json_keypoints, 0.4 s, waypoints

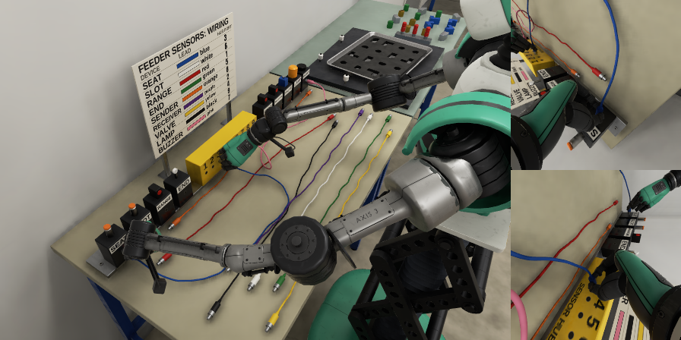R 603 94 62, 69 -13 -72, 3 99 -15, 1, tips 16 36 124, 16 60 125, 7 45 63, -10 43 56, -22 42 51. L 601 495 61, 69 29 -67, 6 89 45, 2, tips 16 -35 124, 16 -59 125, 7 -45 63, -10 -43 56, -22 -42 51. Base. Camera 55 764 840, 40 -61 -69, -84 -55 -1
{"right": {"points": [520.5, 109.2, 147.7, 602.7, 83.5, 63.4, 603.2, 104.6, 60.2], "thumb": [15.6, 36.3, 123.9], "index": [16.2, 60.0, 125.4], "middle": [6.7, 45.2, 62.8], "ring": [-9.9, 43.1, 55.8], "little": [-21.7, 41.5, 51.0]}, "left": {"points": [518.1, 460.4, 141.4, 601.4, 504.6, 66.3, 600.0, 484.9, 56.4], "thumb": [16.1, -34.8, 123.9], "index": [16.3, -59.0, 125.0], "middle": [6.8, -44.7, 63.1], "ring": [-9.8, -43.3, 55.8], "little": [-21.8, -41.8, 50.8]}, "base": [0.0, 0.0, 0.000]}

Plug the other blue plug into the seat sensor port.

{"right": {"points": [531.7, 106.9, 147.0, 614.0, 81.8, 62.7, 614.5, 101.6, 59.7], "thumb": [20.1, 65.2, 110.5], "index": [21.4, 30.4, 111.0], "middle": [6.6, 45.3, 62.8], "ring": [-10.3, 42.6, 56.3], "little": [-21.3, 41.5, 51.1]}, "left": {"points": [528.9, 458.6, 141.3, 612.2, 501.9, 65.9, 610.9, 484.1, 56.9], "thumb": [17.1, -62.0, 112.1], "index": [21.4, -31.1, 111.7], "middle": [6.7, -44.7, 63.3], "ring": [-9.9, -43.5, 55.7], "little": [-21.4, -41.9, 50.7]}, "base": [-0.2, -0.1, 0.000]}
